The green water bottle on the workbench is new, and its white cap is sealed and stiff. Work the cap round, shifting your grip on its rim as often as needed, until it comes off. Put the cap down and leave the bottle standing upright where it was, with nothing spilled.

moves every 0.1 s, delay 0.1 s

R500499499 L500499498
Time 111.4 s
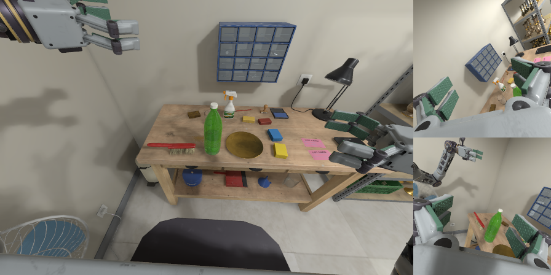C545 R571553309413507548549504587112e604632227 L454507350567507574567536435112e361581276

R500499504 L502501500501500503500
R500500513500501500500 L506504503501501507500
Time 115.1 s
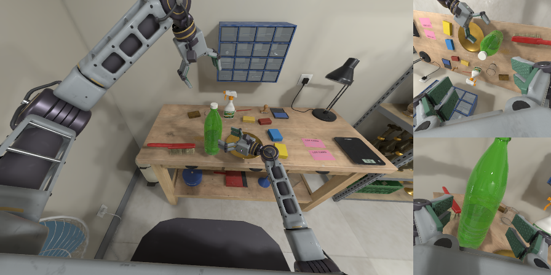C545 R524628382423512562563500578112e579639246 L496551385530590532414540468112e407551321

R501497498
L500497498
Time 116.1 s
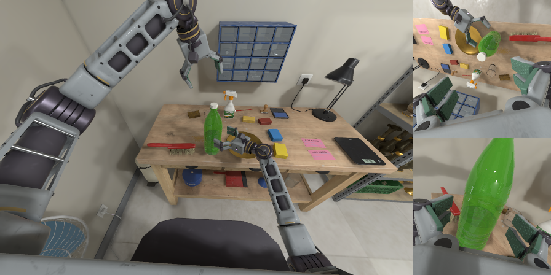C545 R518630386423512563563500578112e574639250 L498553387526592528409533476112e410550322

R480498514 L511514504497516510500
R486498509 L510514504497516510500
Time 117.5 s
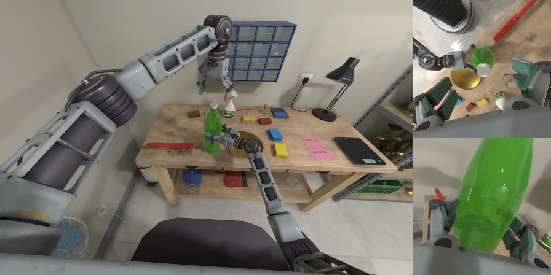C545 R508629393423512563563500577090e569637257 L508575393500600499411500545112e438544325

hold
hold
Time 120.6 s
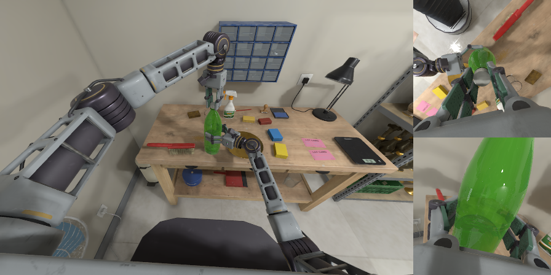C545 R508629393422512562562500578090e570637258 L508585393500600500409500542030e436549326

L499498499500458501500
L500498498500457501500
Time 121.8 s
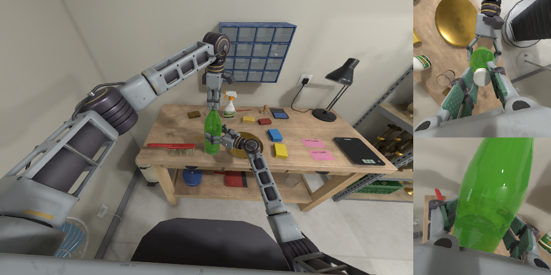C545 R509630393423512563563500577090e569637257 L508585394500600500486500401030e437551326

L500499498499457500500
L500499499499457499500
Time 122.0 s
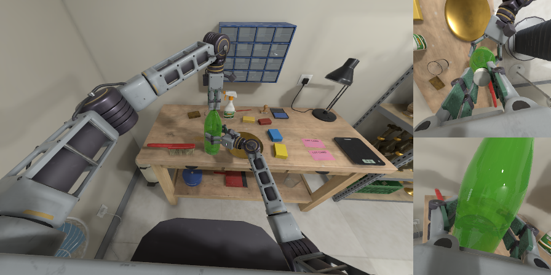C545 R508630393423512563563500577090e569637257 L508585393500600500517500401030e437552326

L500499499499457499500
L500499499499457499500e506507500
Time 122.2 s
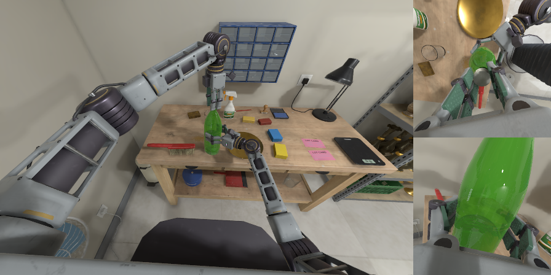C545 R509630393423512563563500577090e569637258 L508585394500600500553500415030e437552326

L500499498499456499500
L500499498499456499500
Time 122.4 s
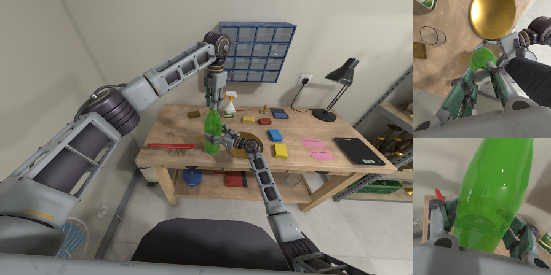C545 R509630393423512563563500577090e569637257 L508585394499600500571501430030e437553326

L500499499500457499500
L500499499500457499500
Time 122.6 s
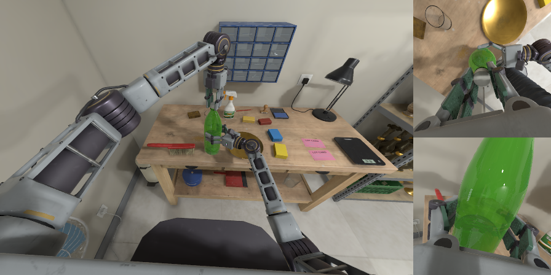C545 R508630393423512563563500577090e569637257 L508585393499600500590501456030e438553326

L500499499500457498500
L500499499500457498500
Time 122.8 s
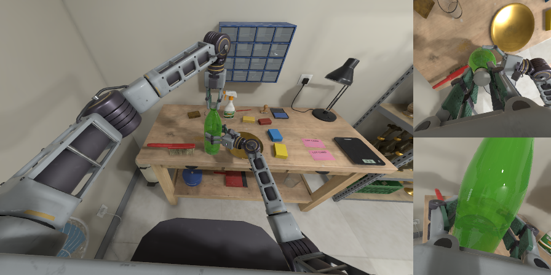C545 R508630393423512563563500577090e569637258 L508585393499600500599501486030e438554326

L499499499500457499500
L500499499500457499500
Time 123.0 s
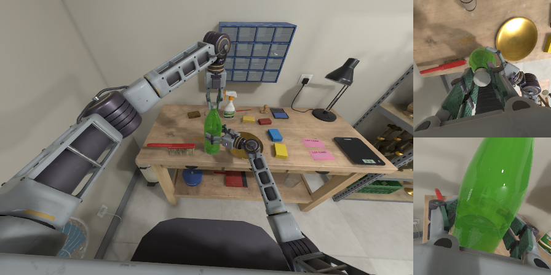C545 R508630393423512563563500577090e569637258 L508585393499600500599501517030e438554326

L500499499500457498500
L500499499501457499500
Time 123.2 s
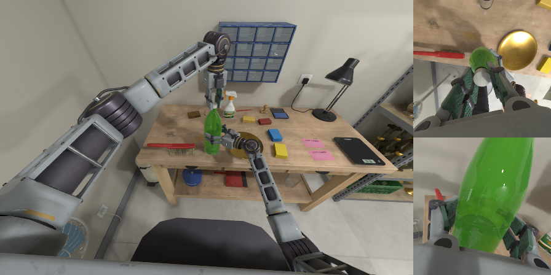C545 R508630393423512563563500577090e569637258 L508585393499600500589501546030e438555326

L500499499501457499500
L500499500501457499500
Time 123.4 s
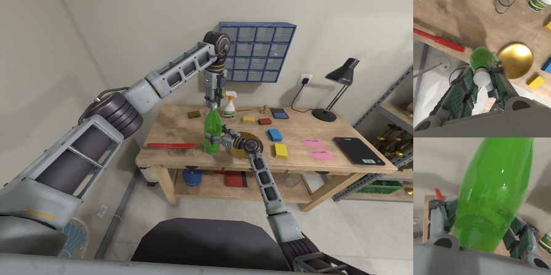C545 R508630393423512563563500577090e569637258 L508585393499600500570501571030e439555326

L500499500501457499500e504507499
L499499499501457499500
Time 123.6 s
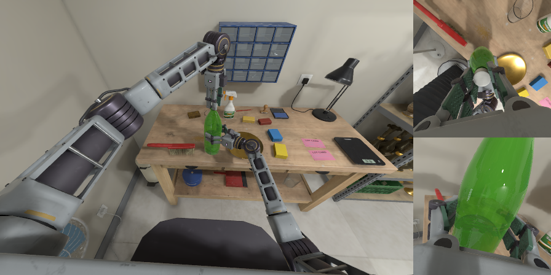C545 R508630393423512563563500577090e569637258 L508585394500600500538500593030e439557326

L499499498500457500500
L499499499500457500500
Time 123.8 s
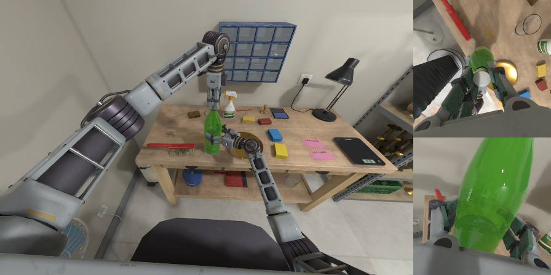C545 R508630393423512563563500577090e569637258 L508585393500600500507500600030e439558326

L500499499500459500500e508507499
L499498499500464500500
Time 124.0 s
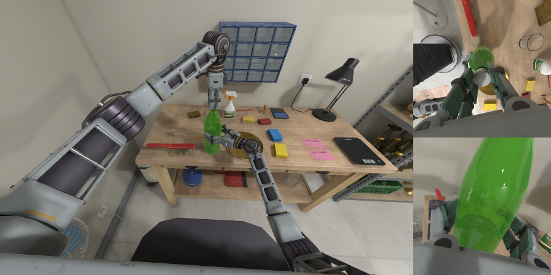C545 R508630393423512563563500577090e569637257 L508585394500600500484500599030e439558326

L499498499500473500500
L499494499500485500500
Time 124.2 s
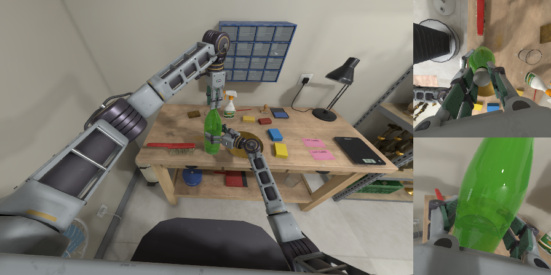C545 R508629393423512563563500577090e569637258 L508584394500600500458500591030e441559326

L500493498
L500494498
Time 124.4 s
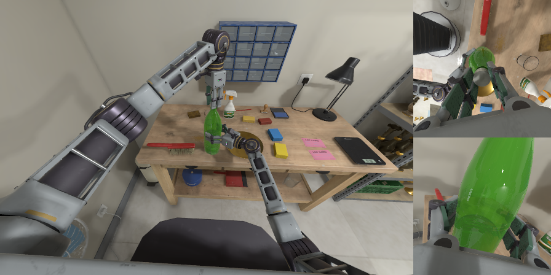C545 R508629393423512563563500577090e569637257 L508583393500600500453500588030e441559325

hold
hold
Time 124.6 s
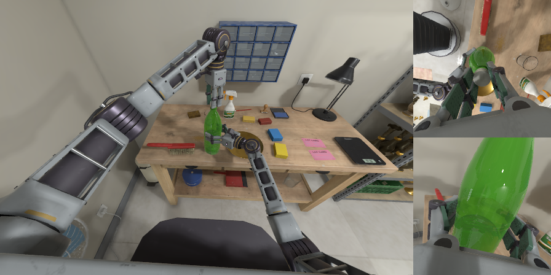C545 R508629393423512563563500577090e569637257 L508583393500600500453500588030e441559326

L491489502501502500500
L482480507502504500500
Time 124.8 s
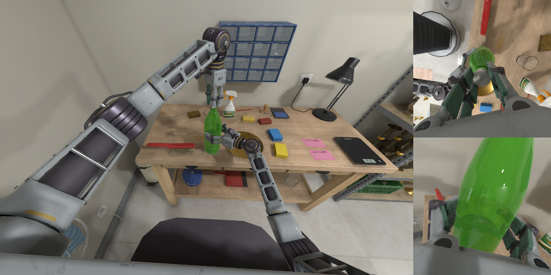C545 R508629393423512563563500577090e569637257 L507581394500600500455500589030e440558326

L467480514503506500500
L456489519503507500500
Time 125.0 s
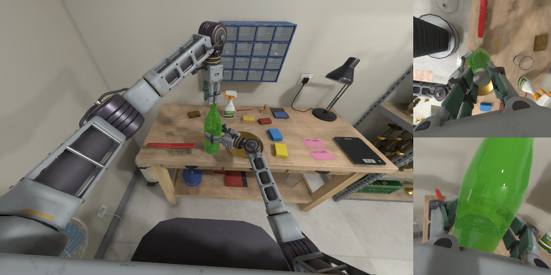C545 R508629393423511563563500577090e569637257 L501577397500600502458498591030e437555326

L450499522503508500500
L450507522504508500500
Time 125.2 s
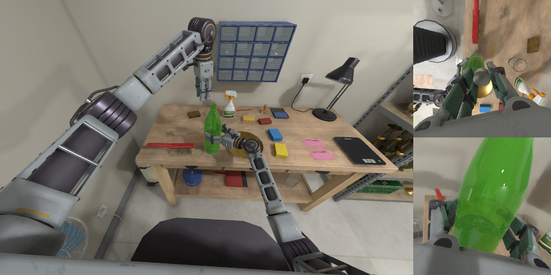C545 R508629393423512563563500577090e569637258 L493576401500600504462496592030e434555326

L452515521504508500500
R500499500499500500522 L455520519504508500500
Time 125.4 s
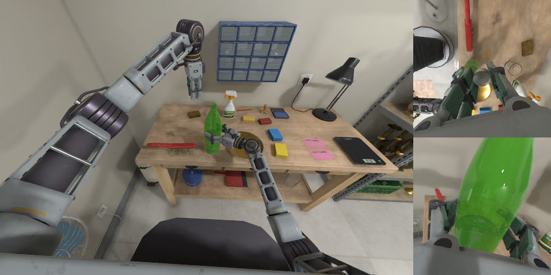C545 R509629393423512563563500577090e570637257 L481580407501600507469493595030e425556325

L459527518504508501500
L462532517504508501500
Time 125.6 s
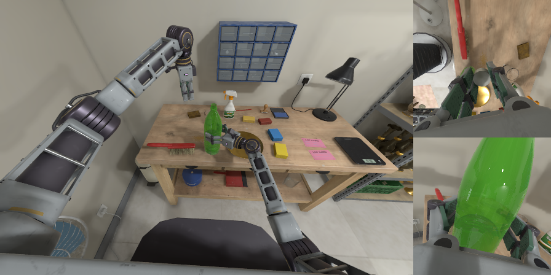C545 R509630393423512563563500577105e570637258 L472585411501600510475491596030e419559324

R500498498 L466536515503508501500
L469540513504508501500
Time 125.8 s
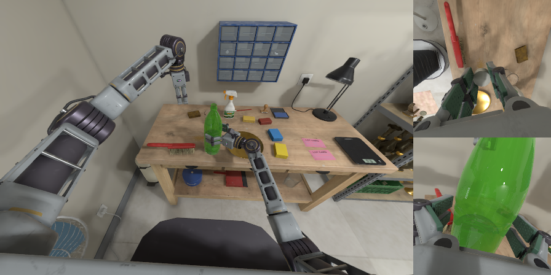C545 R509630393423512563563500577112e570637257 L466591413501599511479489597030e417561323

R502498497 L474543511504508501500
R504498496 L477546509504508501500
